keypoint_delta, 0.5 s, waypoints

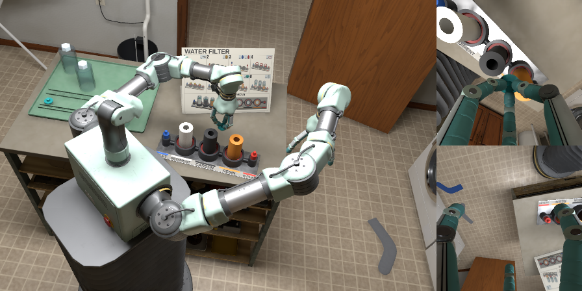R 417 1000 826, 0 100 0, -68 0 74, 142, tips 0 -82 147, 71 41 147, -71 41 147. L 125 1119 1017, -1 100 -1, 49 1 87, 11, tips 0 13 146, 12 -6 146, -12 -6 147. Base. Camera 1321, 7 78 63, 100 -9 0

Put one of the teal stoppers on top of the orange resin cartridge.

R500500499 L563521475497499491507500509t500493496i489505494m510507494 B500500500
